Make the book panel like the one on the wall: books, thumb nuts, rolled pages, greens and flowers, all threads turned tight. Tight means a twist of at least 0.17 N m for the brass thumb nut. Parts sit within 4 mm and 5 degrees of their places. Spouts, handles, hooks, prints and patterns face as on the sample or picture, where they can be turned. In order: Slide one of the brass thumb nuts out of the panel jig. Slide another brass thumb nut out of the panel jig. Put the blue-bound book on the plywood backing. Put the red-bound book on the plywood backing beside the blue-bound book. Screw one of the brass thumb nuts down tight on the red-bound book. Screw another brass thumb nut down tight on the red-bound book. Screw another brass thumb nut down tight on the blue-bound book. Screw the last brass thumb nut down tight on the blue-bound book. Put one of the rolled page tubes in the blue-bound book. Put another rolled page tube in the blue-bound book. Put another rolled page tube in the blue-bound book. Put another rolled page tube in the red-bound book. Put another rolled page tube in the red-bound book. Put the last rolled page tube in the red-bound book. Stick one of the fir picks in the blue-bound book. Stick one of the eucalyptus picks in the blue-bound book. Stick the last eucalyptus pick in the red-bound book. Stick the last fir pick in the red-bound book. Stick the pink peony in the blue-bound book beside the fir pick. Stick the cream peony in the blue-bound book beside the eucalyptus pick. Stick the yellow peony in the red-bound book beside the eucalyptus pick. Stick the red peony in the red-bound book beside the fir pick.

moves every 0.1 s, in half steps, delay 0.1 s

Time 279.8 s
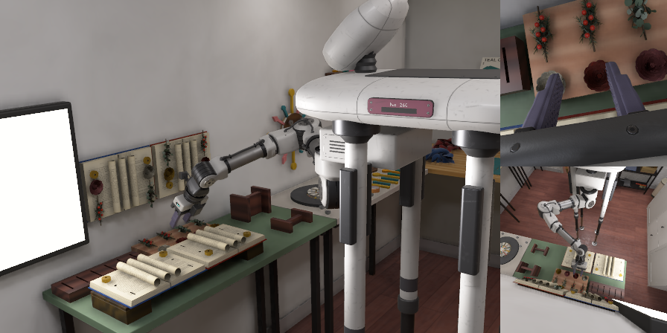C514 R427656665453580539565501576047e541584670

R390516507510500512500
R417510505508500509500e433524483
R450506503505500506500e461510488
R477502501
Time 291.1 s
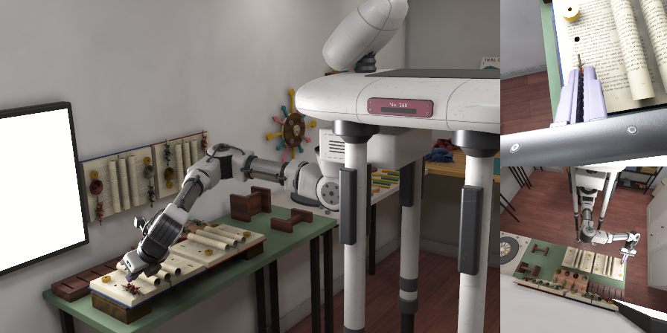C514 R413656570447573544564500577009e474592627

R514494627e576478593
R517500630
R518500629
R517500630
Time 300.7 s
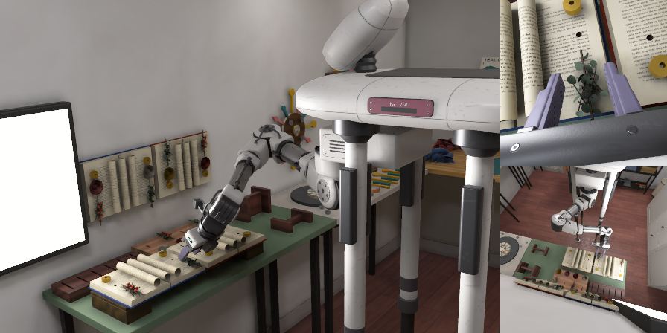C514 R444657607448573543564500577044e509586660

R466476605
R487496629e605484537
R500506639
R505508638
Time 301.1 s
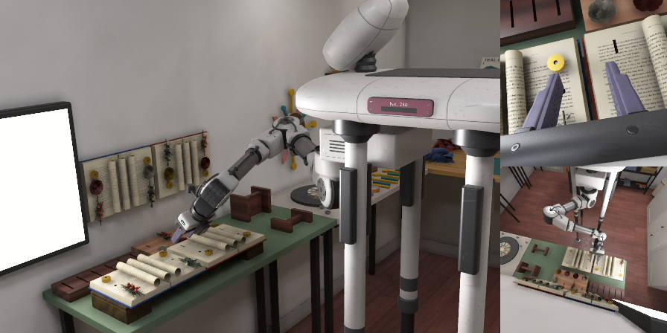C514 R438653632447573543564501577047e530581667

R507510638
R507510638
R506508640
R506508640e562498502
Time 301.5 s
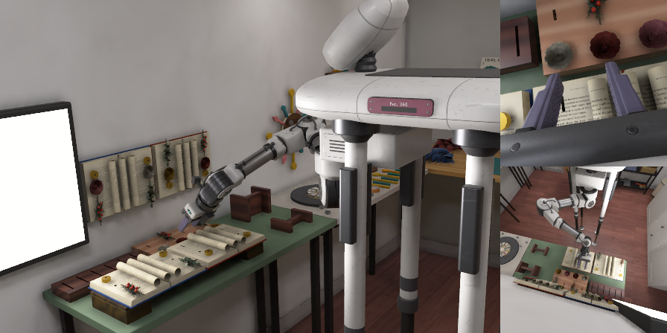C514 R439655656447573543564501577047e544582670

R507510638
R506508637
R506510637
R506508637
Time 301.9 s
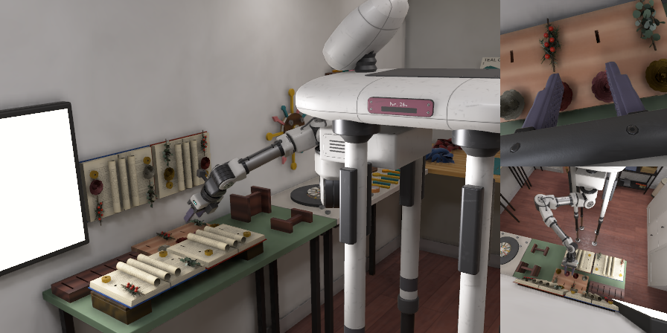C514 R440657683447573543564501577047e555582671

R508508633
R505506614
R503506587
R501504554
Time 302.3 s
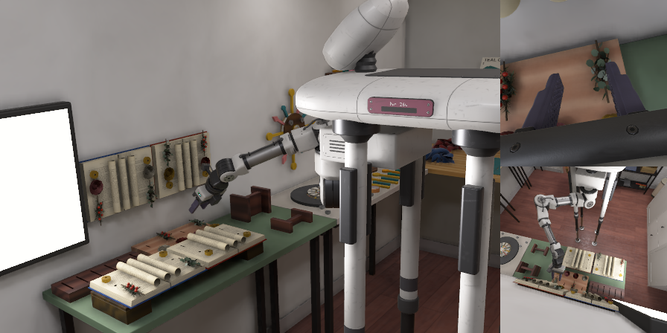C514 R441659709447573543564501577047e557584671

hold
hold
hold
R500500500
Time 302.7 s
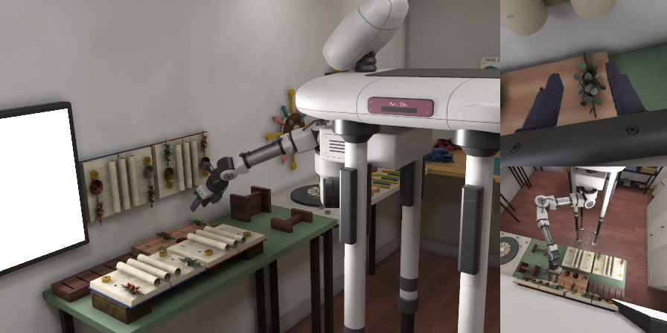C514 R441659713447572543564501577047e556585671

R498504501
R495524504e488508502
R491544505e485522505
R492556506e482536507
R494554505e490538506
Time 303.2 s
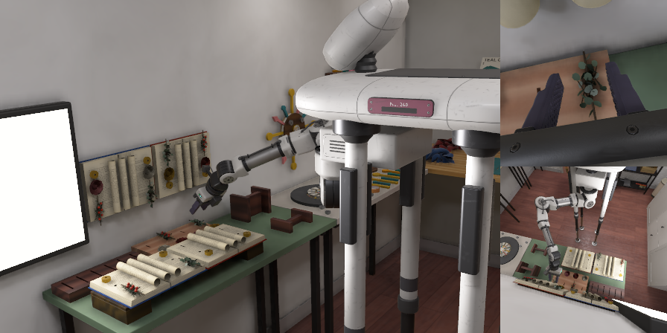C514 R440663714447572543564501577047e554587672

R497548503e491534505
R498540501500500500497e495532504
R500524500500500500496
hold
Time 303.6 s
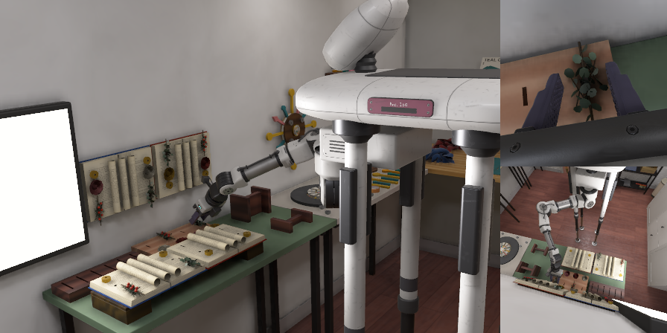C514 R439674714447573543564501577047e553595673

hold
hold
R500500500500500500497
hold
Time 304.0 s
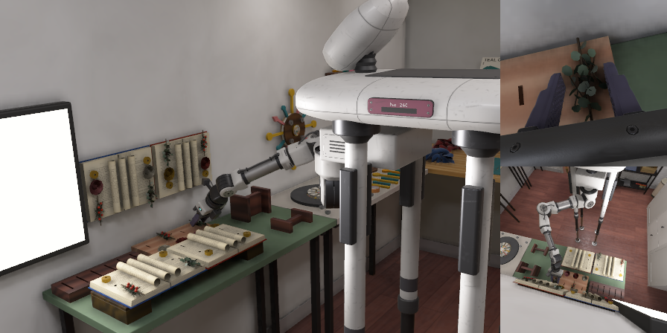C514 R439674714447573543564501577043e553595673

R500500500500500500497
hold
R501500502500500500497
hold
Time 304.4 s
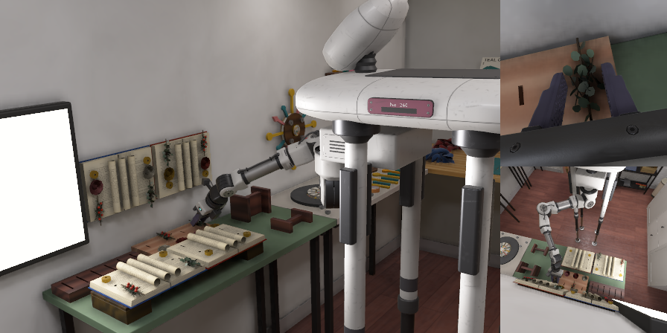C514 R439674714446573543564501577038e553595673

R500500500500500500497
hold
hold
R500498500500500500497
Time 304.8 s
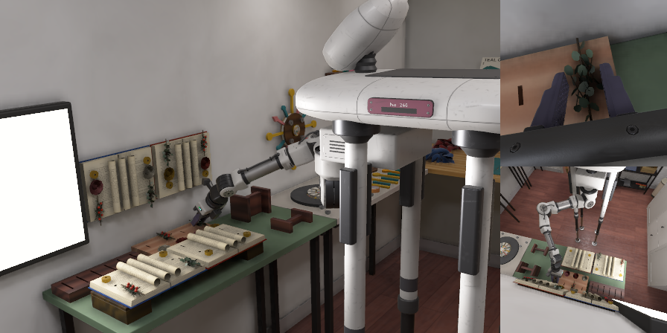C514 R439674714446573543564501577035e553595673

R500486500
R500470500
R498450501
R499436498
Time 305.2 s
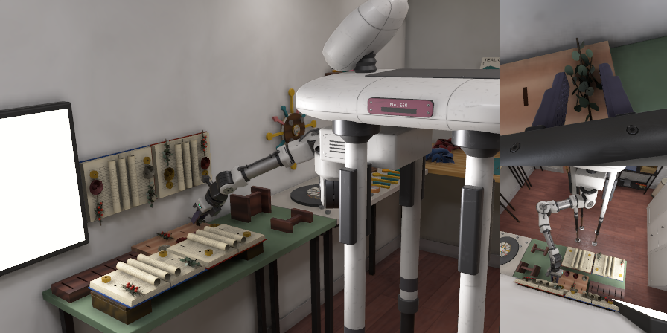C514 R439671714447572543564501577034e553593673

R499418490
R499412474
R497432434e510442487
R497464395
